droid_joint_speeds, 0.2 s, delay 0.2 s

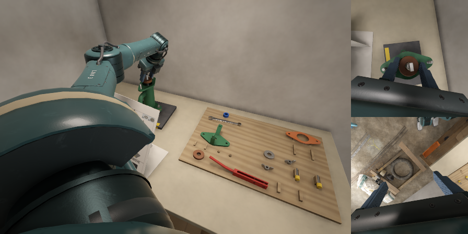R joints -4 119 20 109 122 -93 26, 357 -382 428, 0 0 -100, 0 100 0, 110. L joints 80 69 -85 41 -118 77 77, 410 773 226, -10 49 -87, 98 19 0, 47. Torso joints 479. Base. Head 54 40. Camera 79 69 617, 45 62 -64, 81 -58 0

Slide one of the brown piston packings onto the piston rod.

[0.00, 0.00, 0.00, 0.00, 0.00, 0.00, 0.00, 0.00, -0.06, -0.01, 0.00, -0.02, 0.03, -0.06, 0.02, 0.61, 0.000, 0.000, 0.000, 0.00, 0.00, 0.00]
